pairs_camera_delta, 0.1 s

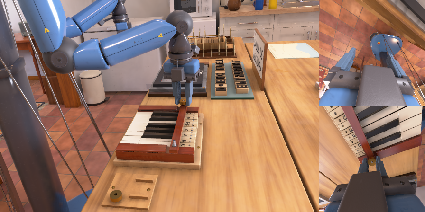R 73 -19 822, 9 89 44, -92 -9 37, 25. L -161 -264 1244, 9 90 43, 17 41 -90, 94. Base. Camera 1294, -9 -90 -43

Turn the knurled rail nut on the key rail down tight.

R: position x=+0 y=-1 z=+0 rotation rx=+2.5 ry=+24.4 rz=+12.3 grip=-6 | L: position x=+0 y=+0 z=+0 | base forward=+0 left=+0 turn_left=+0.0
